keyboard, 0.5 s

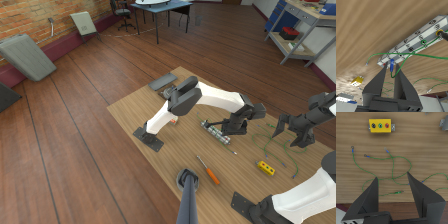R 560 519 217, -1 100 2, -81 -1 58, 75. L 311 583 287, 24 97 -5, 16 1 99, 22. Camera 637, 0 80 60, 100 0 0

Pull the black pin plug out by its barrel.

L> d17 r59 w1 q12 l2
